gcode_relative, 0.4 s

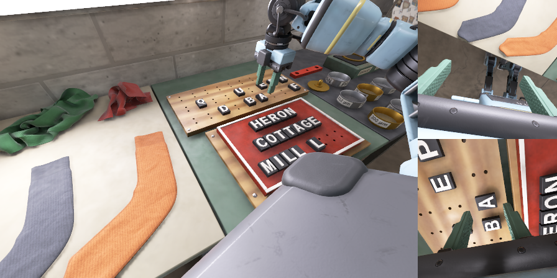R 502 -510 876, 0 -1 -100, -98 19 0, 50. L 378 209 1134, 0 0 -100, 0 -100 0, 110. Base. Head -38 48. Camera 216 -49 1171, 53 -41 -74, -61 -79 0

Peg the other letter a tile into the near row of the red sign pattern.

T1 G91 G1 X1.0 Y-2.0 Z-26.5
